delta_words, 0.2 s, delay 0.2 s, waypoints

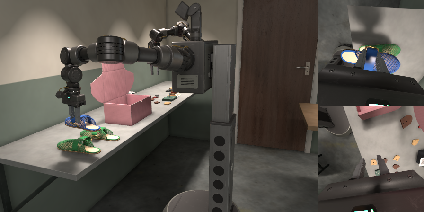R -37 235 1970, 1 100 1, -91 0 40, 35. L -398 335 1125, -3 100 0, -82 -3 57, 27. Base. Camera 522, -1 24 97, 100 3 0

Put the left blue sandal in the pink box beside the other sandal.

R right 0 L right 25 up 11 away 65 tipaway 1 cw 6 tipleft 1 close 2 B500500500
